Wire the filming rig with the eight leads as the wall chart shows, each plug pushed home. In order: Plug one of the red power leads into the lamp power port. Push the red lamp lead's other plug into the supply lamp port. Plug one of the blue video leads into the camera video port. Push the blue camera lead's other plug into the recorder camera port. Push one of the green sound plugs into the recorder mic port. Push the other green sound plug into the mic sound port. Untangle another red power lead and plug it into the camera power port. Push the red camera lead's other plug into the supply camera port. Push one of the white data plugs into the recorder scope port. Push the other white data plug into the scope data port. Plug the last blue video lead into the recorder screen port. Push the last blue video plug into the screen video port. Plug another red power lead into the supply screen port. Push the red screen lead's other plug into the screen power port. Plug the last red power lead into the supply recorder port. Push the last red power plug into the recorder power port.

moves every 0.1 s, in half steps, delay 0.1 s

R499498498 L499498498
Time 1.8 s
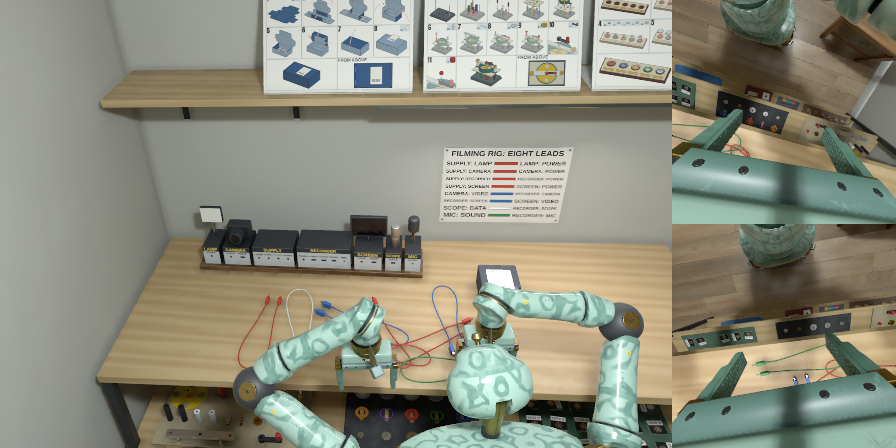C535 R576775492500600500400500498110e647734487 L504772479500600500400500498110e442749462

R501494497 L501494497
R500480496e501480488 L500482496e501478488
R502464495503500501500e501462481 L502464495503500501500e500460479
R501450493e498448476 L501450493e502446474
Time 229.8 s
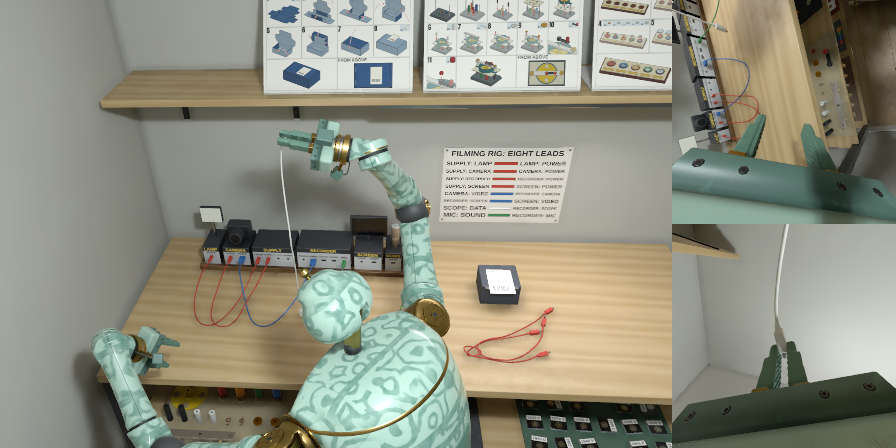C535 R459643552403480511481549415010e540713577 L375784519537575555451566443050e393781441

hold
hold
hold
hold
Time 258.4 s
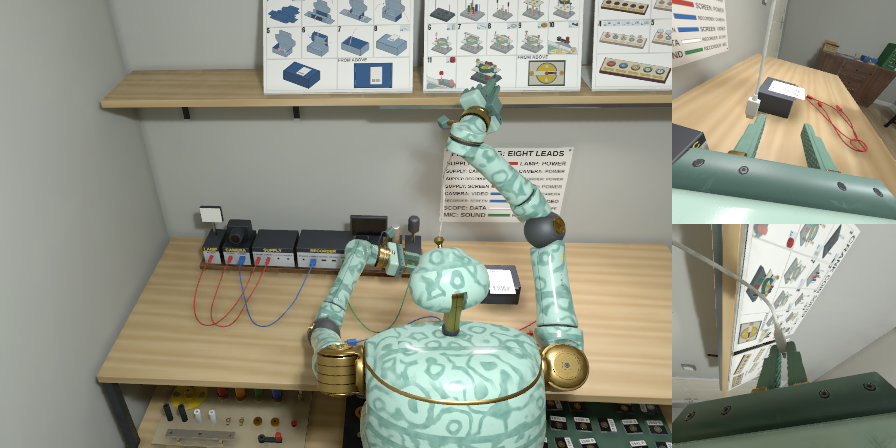C535 R588633594544475586445417504010e612699530 L556783602596530500500500400050e477789539

hold
hold
hold
hold
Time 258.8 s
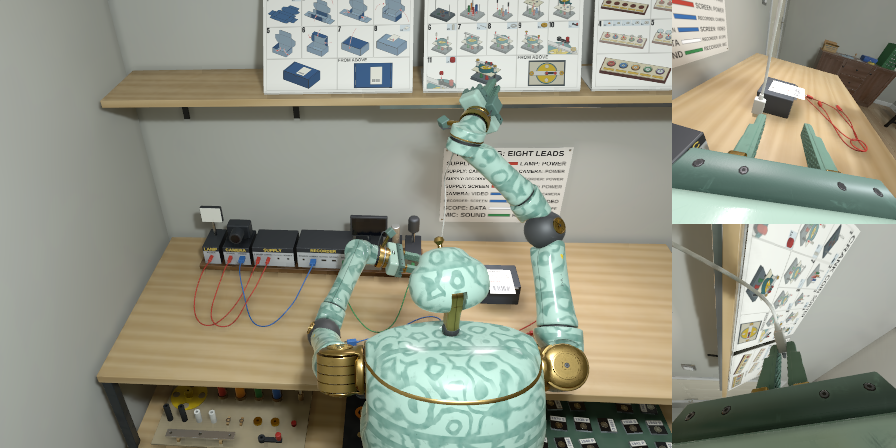C535 R588633594544475586445417504010e612699530 L556783602596530500500500400050e477789539

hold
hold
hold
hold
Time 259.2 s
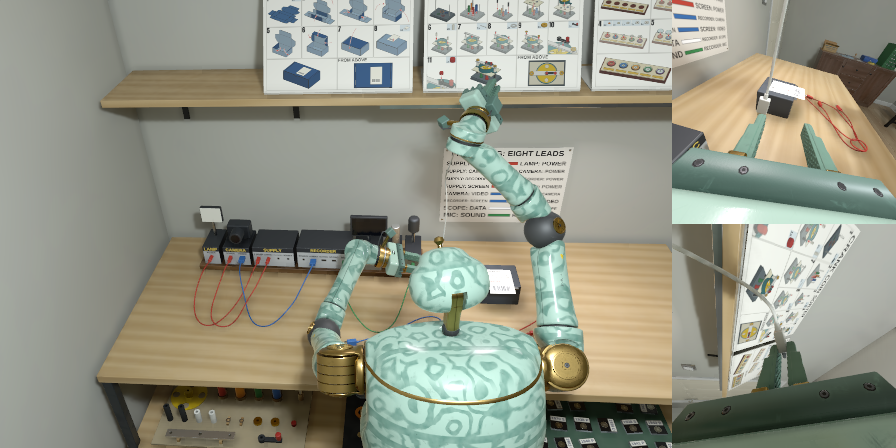C535 R588633594544475586445417504010e612699530 L556783602595530500500500400050e477789539

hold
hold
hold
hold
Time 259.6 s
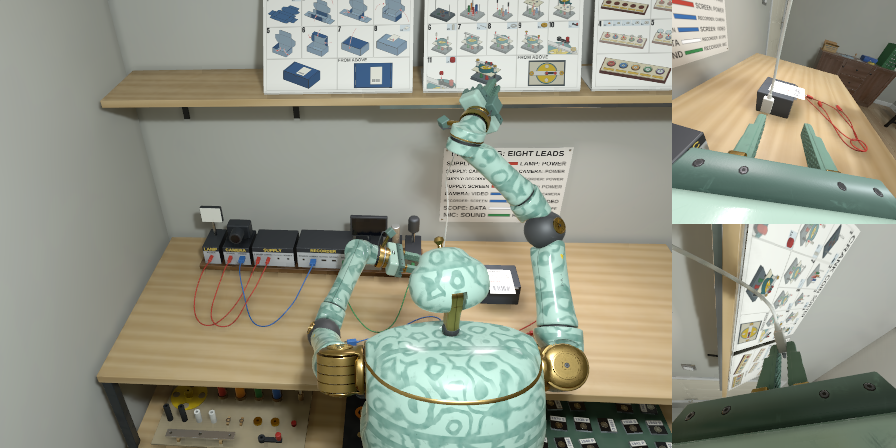C535 R588633594544475586445417504010e612699530 L556783602596530500500500400050e477789539

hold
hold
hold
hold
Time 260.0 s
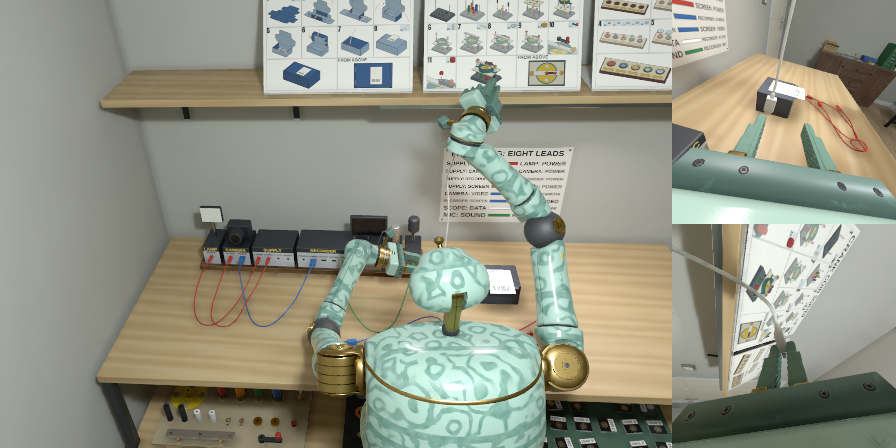C535 R588633594544475586445417504010e612699530 L556783602596530500500500400050e477789539

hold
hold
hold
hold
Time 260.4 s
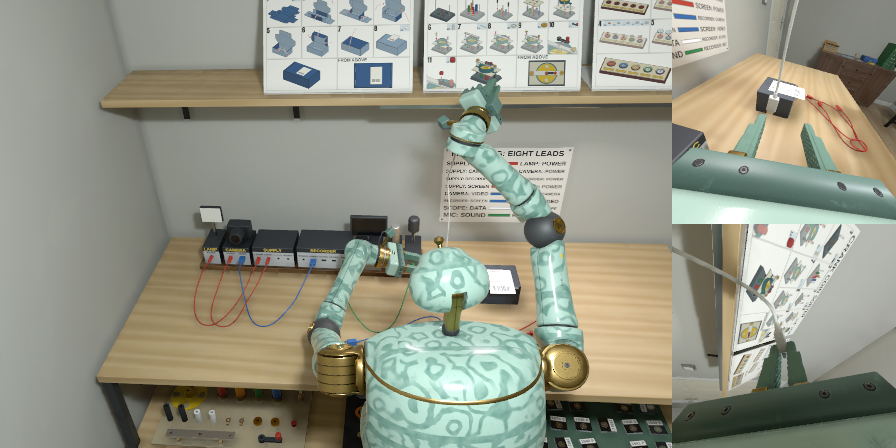C535 R588633594544475586445417504010e612699530 L556783602596530500500500400050e477789539

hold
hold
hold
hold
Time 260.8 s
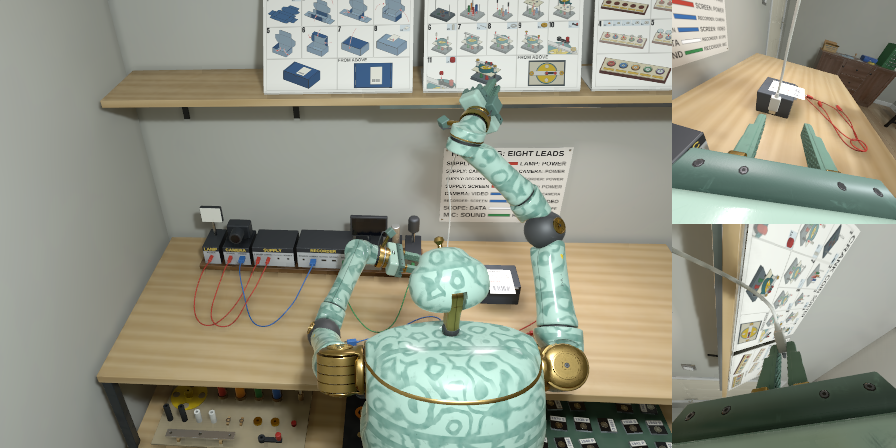C535 R588633594544475586445417504010e612699530 L556783602596530500500500400050e477789539

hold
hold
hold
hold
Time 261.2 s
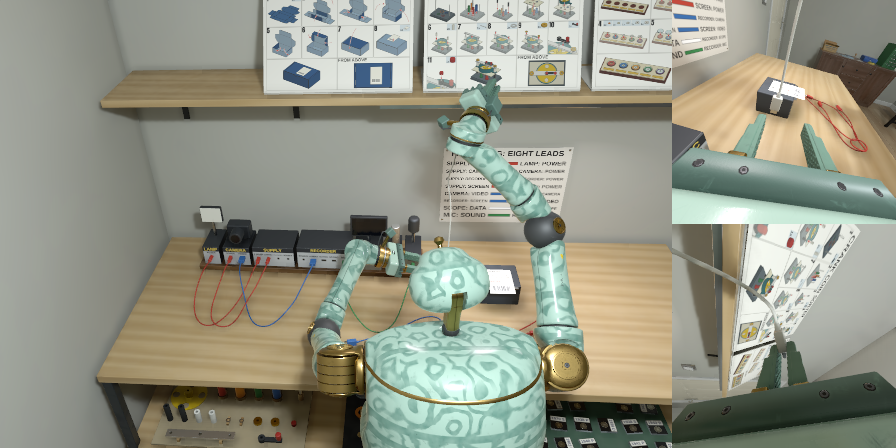C535 R588633594544475586445417504010e612699530 L556783602596530500500500400050e477789539

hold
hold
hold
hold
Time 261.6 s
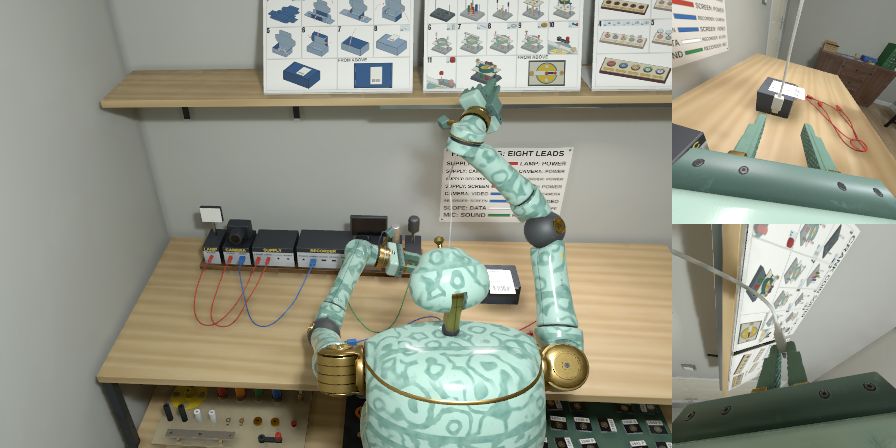C535 R588633594544475586445417504010e612699530 L556783602596530500500500400050e477789539

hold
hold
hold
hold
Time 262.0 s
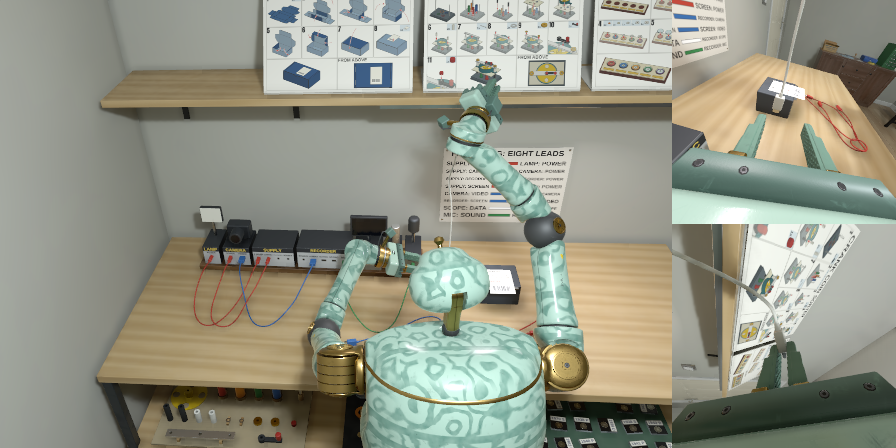C535 R588633594544475586445417504010e612699530 L556783602596530500500500400050e477789539

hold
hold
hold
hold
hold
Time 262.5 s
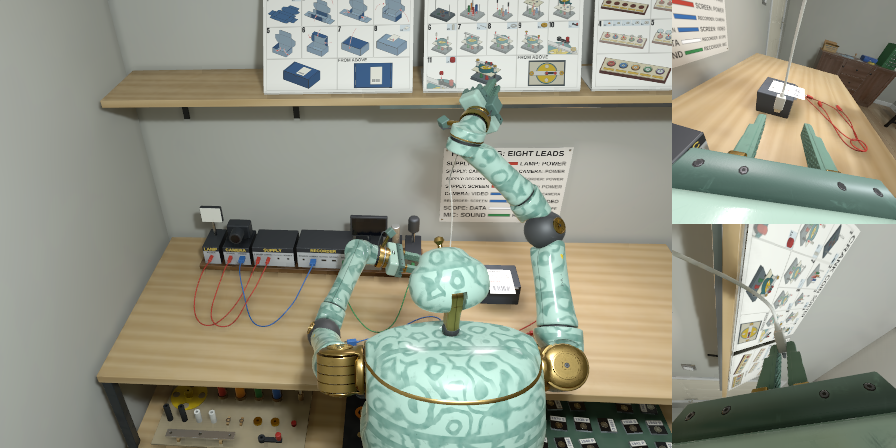C535 R588633594544475586445417504010e612699530 L556783602596530500500500400050e477789539

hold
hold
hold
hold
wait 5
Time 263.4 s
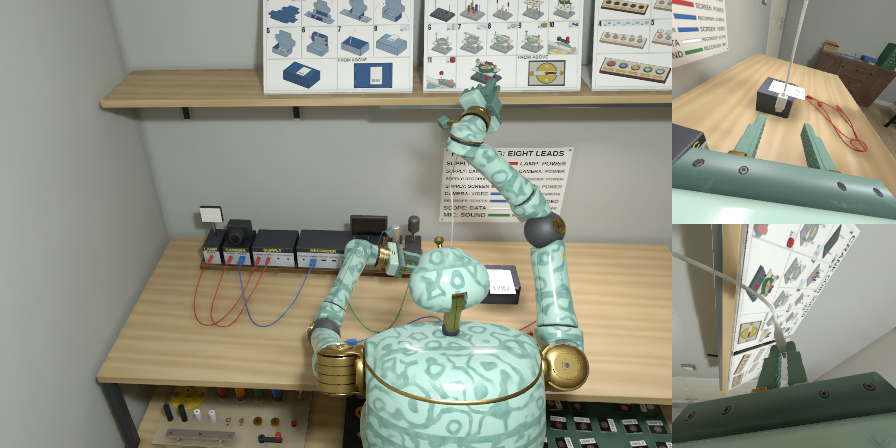C535 R588633594544475586445417504010e612699530 L556783602596530500500500400050e477789539

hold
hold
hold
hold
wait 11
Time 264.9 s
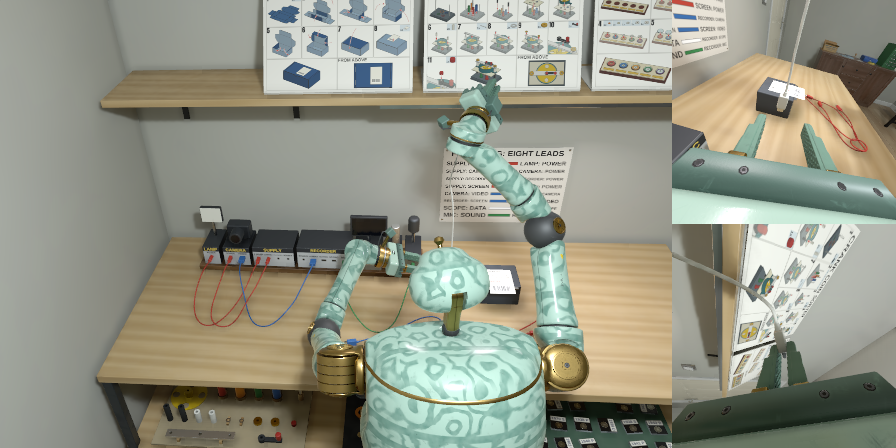C535 R588633594544475586445417504010e612699530 L556783602596530500500500400050e477789539

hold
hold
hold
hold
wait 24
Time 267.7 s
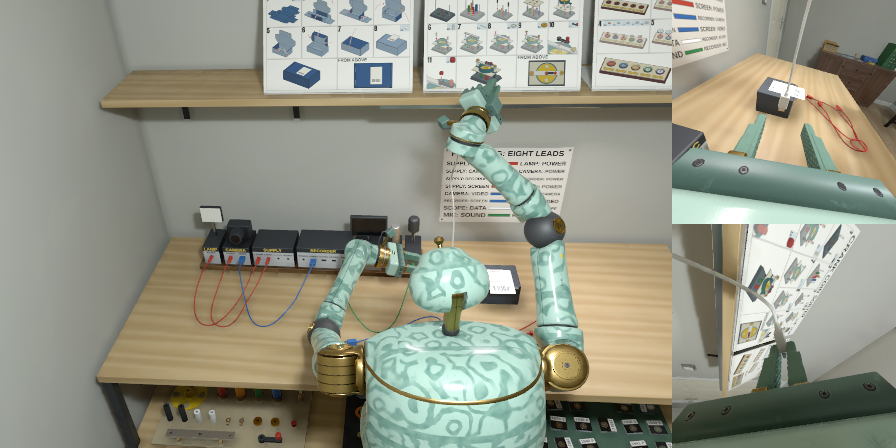C535 R588633594544475586445417504010e612699530 L556783602596530500500500400050e477789539

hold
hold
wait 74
L509498500502500499500
L518498499501500497500
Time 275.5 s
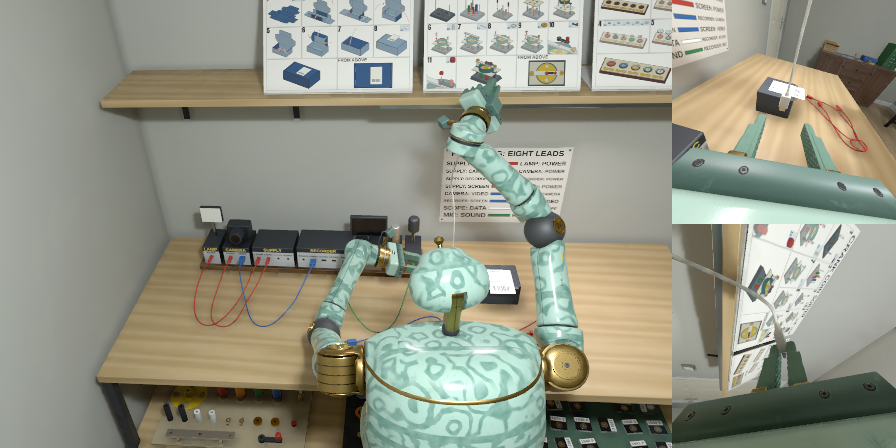C535 R588633594544475586445417504010e612699530 L556783602596530500500500400050e477789539

L534498500502500495500e530510500
L547498500503498494500
L555500500504498495500
L554500498503498496500
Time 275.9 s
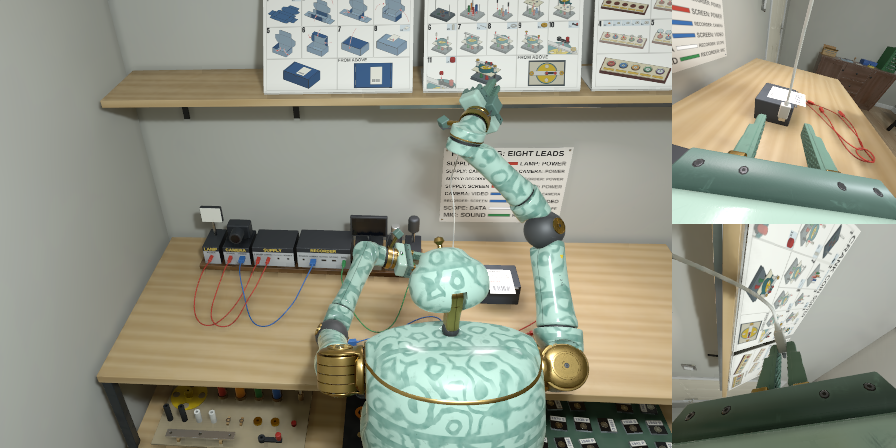C535 R588633594544475586445417504010e612699530 L564783603597526501500502400050e482791540

L549504499503500496500
L541506501
L530504500
L517502498
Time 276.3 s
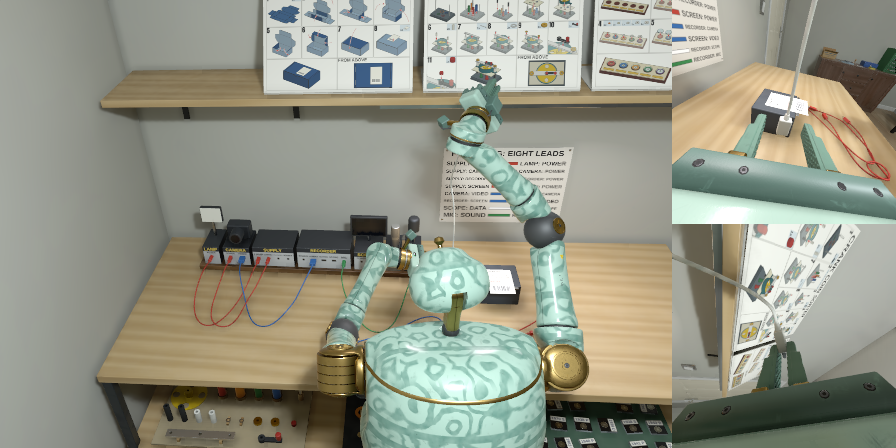C535 R588633594544475586445417504010e612699530 L574784603597524501500503400050e489791540

L508500498
hold
hold
L499500498500500500460
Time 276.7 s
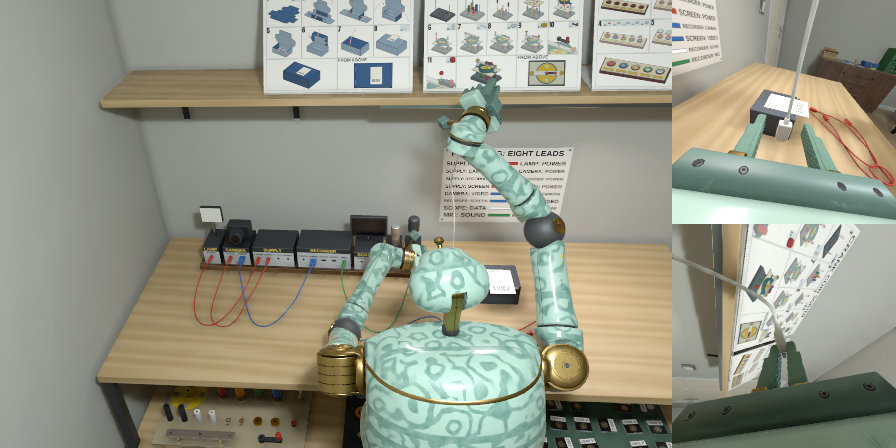C535 R588633594544475586445417504010e612699530 L575784603597524501500503400050e491790540

L499500498500500500460
L499498498500500500465
hold
hold
hold
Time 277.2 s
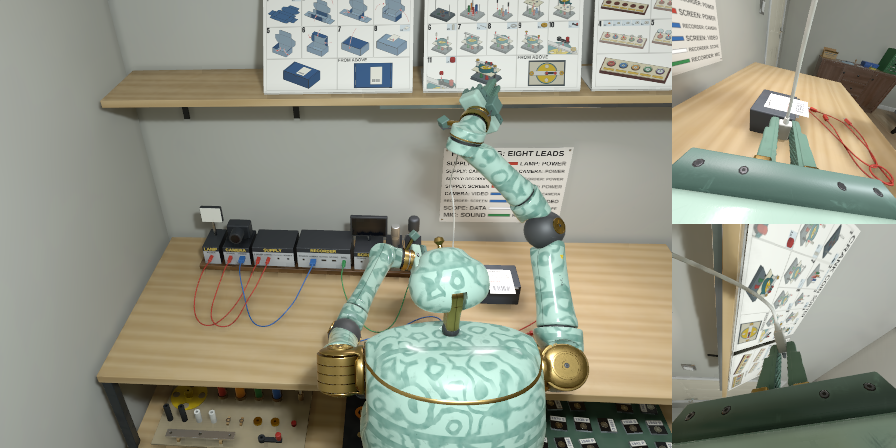C535 R588633594544475586445417504010e612699530 L575784603597524501500503400016e491791540

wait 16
R502498499 L502498499500498500500 B500502499
R504498498 L504498500 B500505497
R505498497 L506500499 B501507496
R506498499500498500500 L508498498500498500500 B501509495
R512500501 L510498497 B501511494
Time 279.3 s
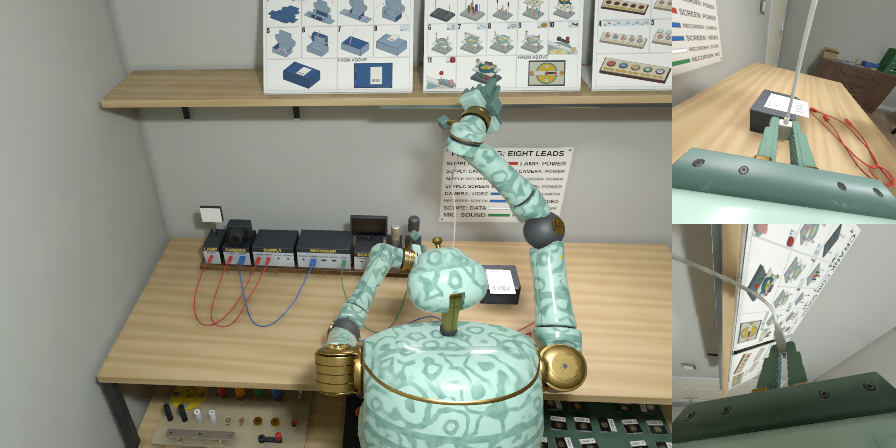C535 R588633593545475586445417504010e611699530 L575784603597524501500503400016e490791541

R511500499500498500500 L510498497500498500500 B501512493
R510498497500496500500 L510498497500496500500 B502514493
R513498500 L512500498 B502515492
R513500500501496502500 L512498498500496500500 B502515492
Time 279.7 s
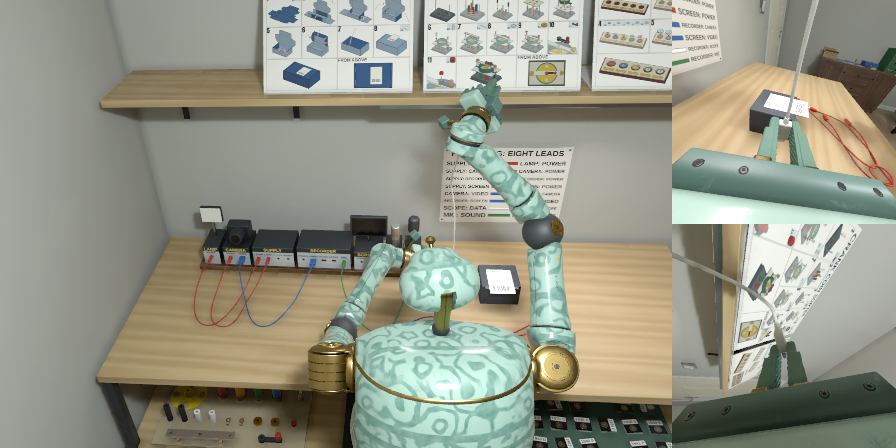C535 R589633594545475586445417504010e610700530 L575784603597525501501503400016e488791542

R513500500 L512498498 B502516492
R515498499500496500500 L512498498500496500500 B502516491
R511498499 L511500499 B501515491
R512498498500498500500 L512500498502498499500 B501514493
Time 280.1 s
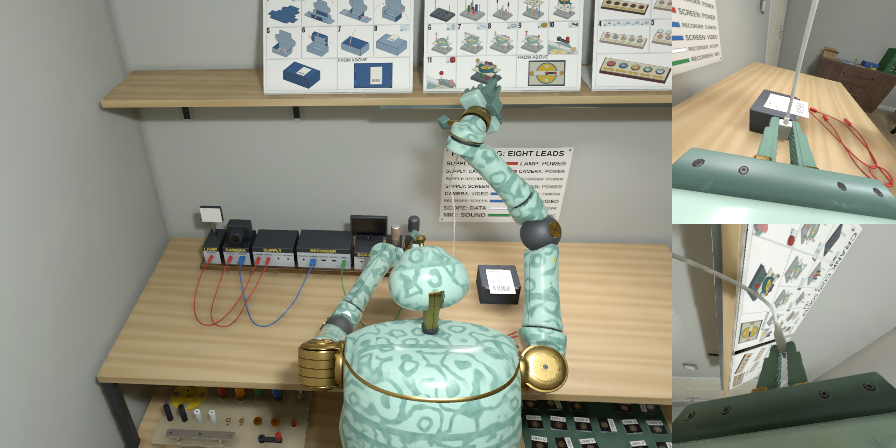C535 R589633594545475586445416504010e609701529 L576784603597524501500503400016e485792544

R514498497500498500500e518500495 L512498498502496499500 B501513493
R511498499500496500500 L511498499 B502512493
R508498498 L508498498 B501510495
R508500498 L506498499500498500500 B501508496
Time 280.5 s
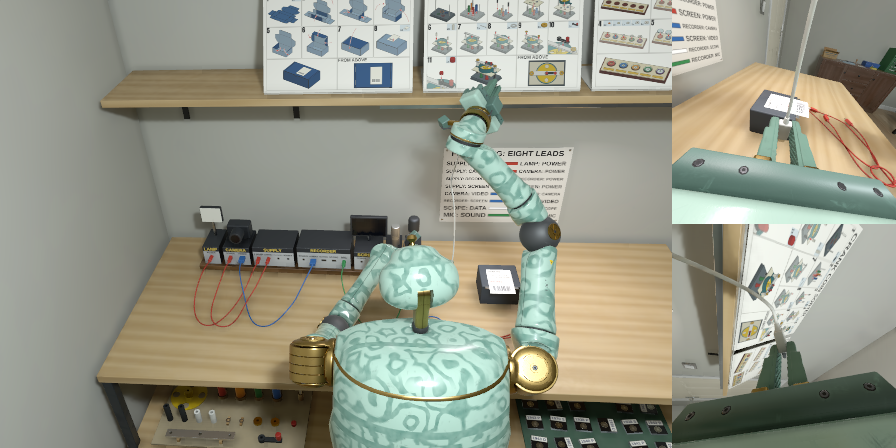C535 R589633594545475586445417504010e609701528 L576784603597524501500503400016e483792546

R505500497 L504498498 B501506497
B500504498
L502500499
hold
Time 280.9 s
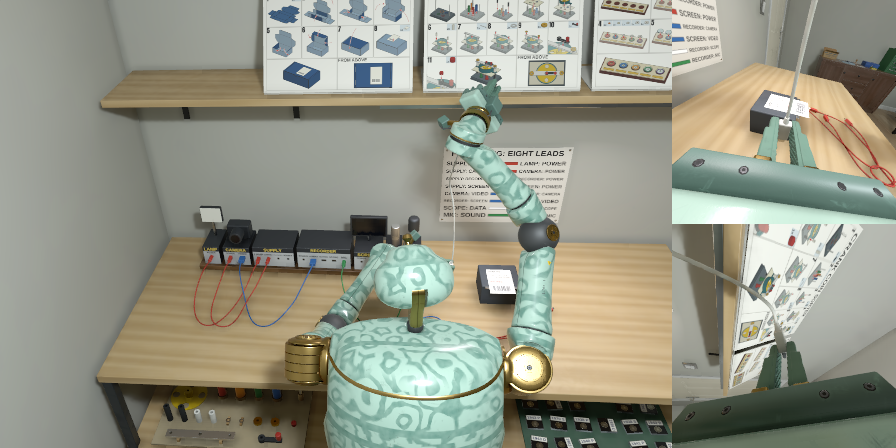C535 R589633594545475586445416504010e608701528 L576784603597524501500503400016e482792546

hold
hold
R499498498
hold
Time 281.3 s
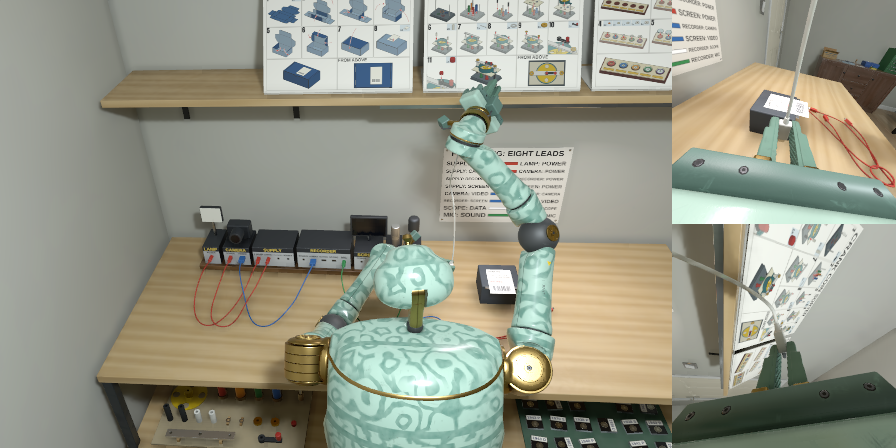C535 R589633594545475586445416504010e608701528 L576784603597524501500503400016e482792546

hold
hold
hold
hold
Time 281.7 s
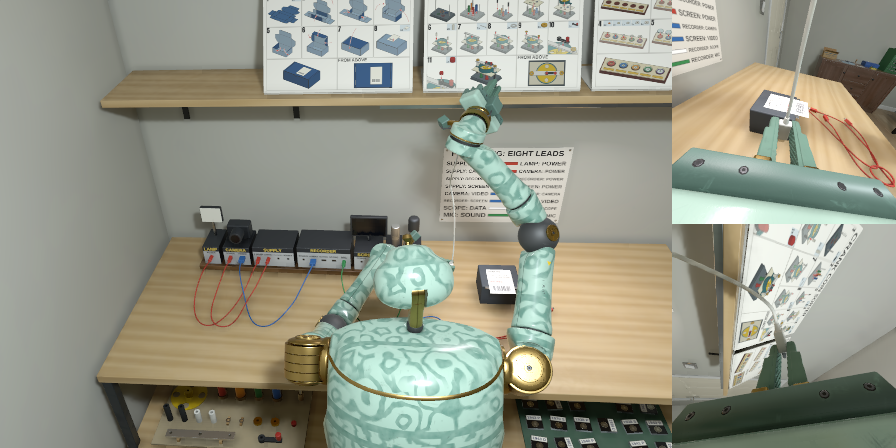C535 R589633594545475586445416504010e608701528 L576784603597524501500503400016e482792546

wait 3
R495512503498496501500 L491502500506504506500
R485532510492488502500 L478508505511512517500
R471566522485478501500 L455518513524520532500
R458596532479468502500e529548525 L435524519535528545500
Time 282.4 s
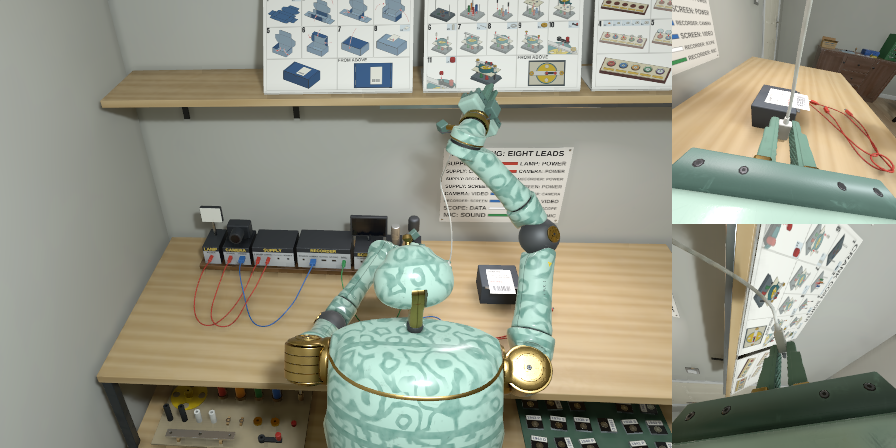C535 R586638595540478589445416504010e609703529 L572786603595532497494509401016e481790548

R449616536472462503500e534558525 L420528525544530552500
R445622536471460504500e528562526 L412526527545530551500
R440628537469456505500e523564526 L407522529548530547500
R440632537469456505500e525566521 L403518531550530543500
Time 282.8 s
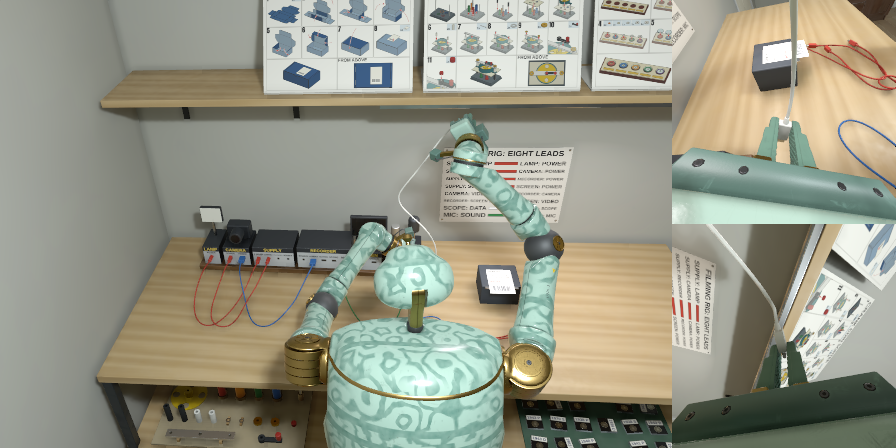C535 R576662603514496599446416505010e615715535 L555791609577564494466532411016e475778554

R439634535469454505500 L401516531549528540500
R438634533467454506500 L398510530546528535500
R436636530467454506500 L395506529539530531500
R436634530467456506500 L393502525535532531500
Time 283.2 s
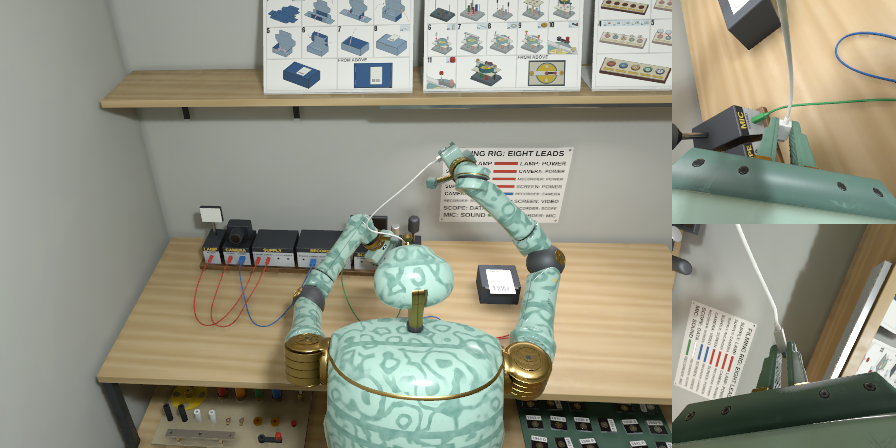C535 R563690610481519596448415507010e620731539 L533794616556583506439546436016e466773556

R438634529469456505500 L391494520530534534500
R438634524467454506500 L384488517525540539500
R440634519468456508500 L380482512519546544500
R441630516469458510500 L377480512518548550500
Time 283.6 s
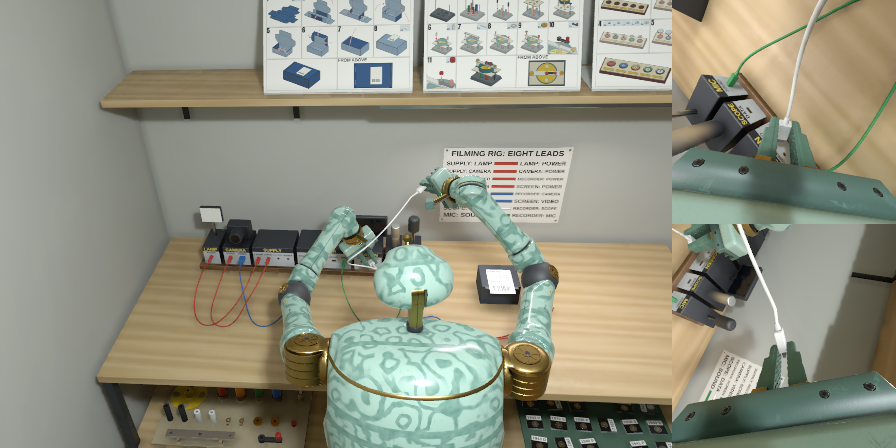C535 R550719616452538579449415509010e620746541 L510793620536593511414537465016e457769556

R443626512469460510500 L378482513520550550500
R443622508470464512500 L386490516523550547500
R446624504470468512500 L415510519519540535500e477514492
R448626501471470513500 L445532520514526522500
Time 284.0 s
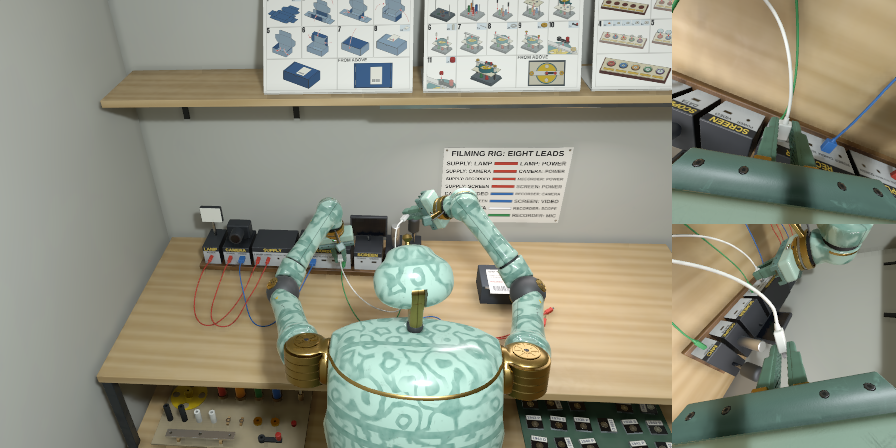C535 R538745619430548553452413515010e614760543 L485790623508598518400508502016e449763556

R459620499477474512500 L475550520508512511500
R470602498484482509500 L493556517
R485572497491490505500 L504548512
R495544498496496502500 L504534507
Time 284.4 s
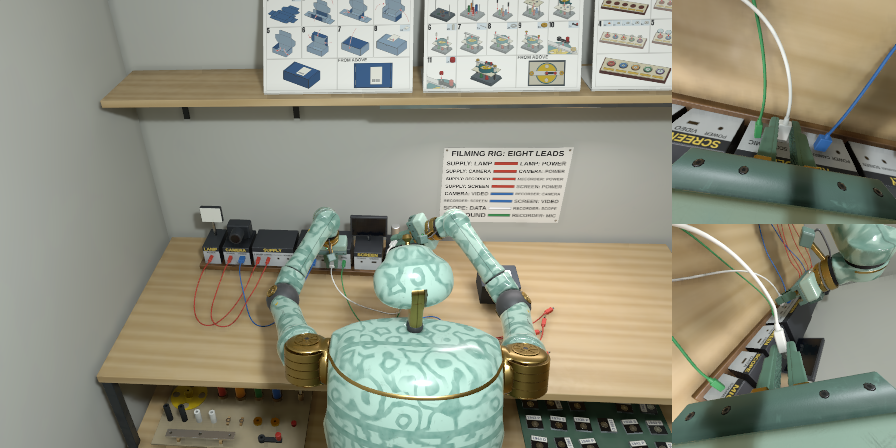C535 R530769619419548533456413520010e606771543 L480800627502598521401500511016e449769554

R499520498 L502516504
L500504500
hold
hold
hold
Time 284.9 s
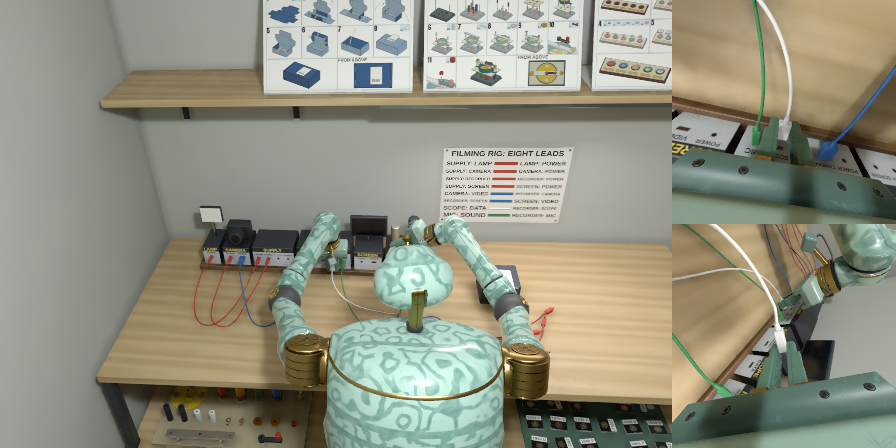C535 R529773619418548532456413521010e605774542 L480804628502598522401500511016e450771554

hold
L500496500
L500494504501502502500
L501494511
L501496515
L500498513
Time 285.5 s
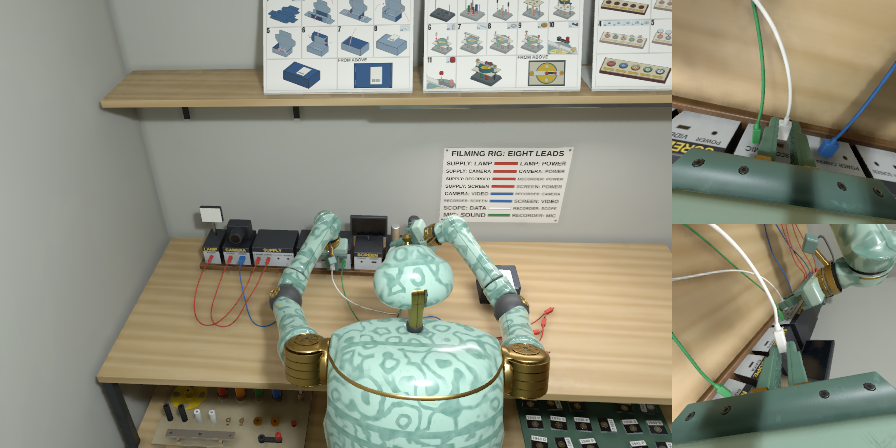C535 R530773619418548532456413521010e605774542 L480803630502598522401499512016e451770555

L501498511
hold
hold
hold
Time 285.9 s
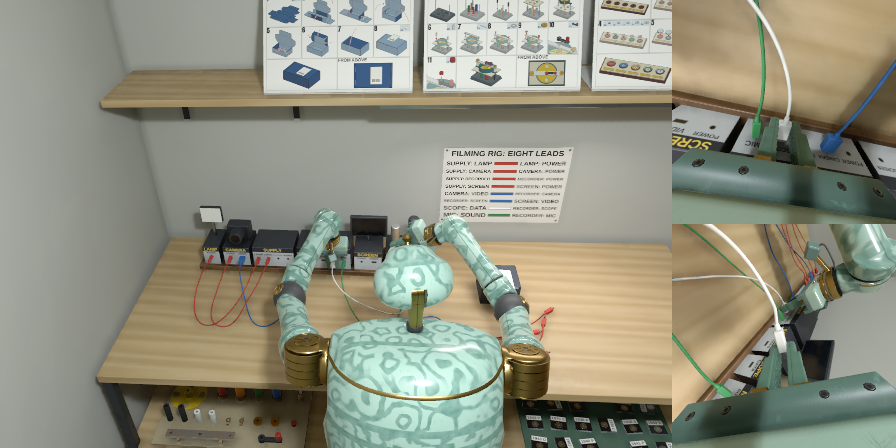C535 R529773619418548532456413521010e605774542 L480803632502598521401499512016e453768556

L501498502
L501498506
L501498511
L501498511
hold
